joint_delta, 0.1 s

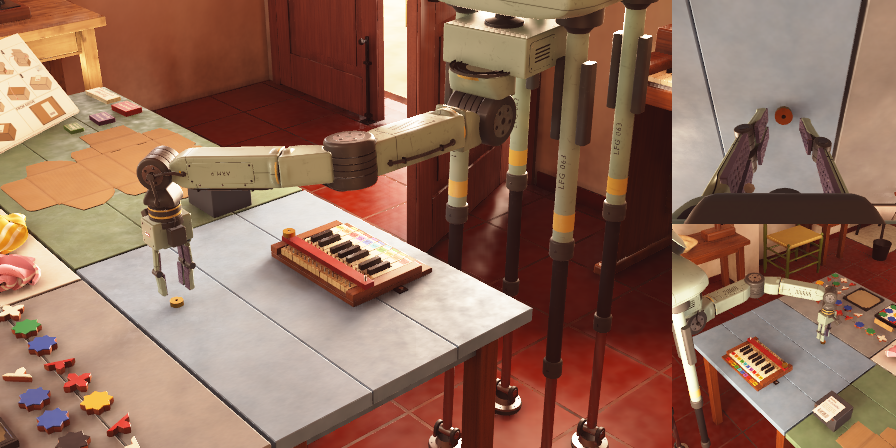R joints -1 92 96 61 85 86 39, 798 -321 55, 0 1 -100, 99 -15 0, 40. Torso joints 596. Base. Camera 1759 1063 999, -64 -62 -45, -68 73 -3

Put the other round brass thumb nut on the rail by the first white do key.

R500498501500501498501500 B500500500
